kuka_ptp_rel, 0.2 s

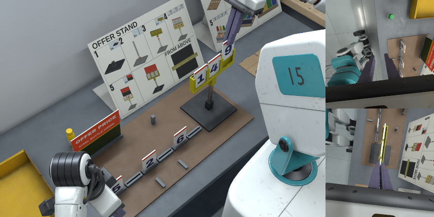R joints 132 54 -107 79 -57 104 -56, 465 -318 318, 2 23 -97, 100 -9 0, 3. L joints 123 73 -86 112 -54 109 -44, 330 295 287, -2 -24 -97, 100 -8 0, 30. Torso joints 352. Base. Camera -25 497 1146, 43 -45 -78, -73 -68 -1

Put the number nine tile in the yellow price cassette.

R: PTP_REL {A1 -1.76, A2 2.60, A3 -0.11, A4 2.30, A5 -0.51, A6 -2.14, A7 -0.63}
R: GRIP(0.0)
L: PTP_REL {A1 -0.01, A2 0.03, A3 -0.01, A4 -0.02, A5 -0.01, A6 0.01, A7 -0.05}
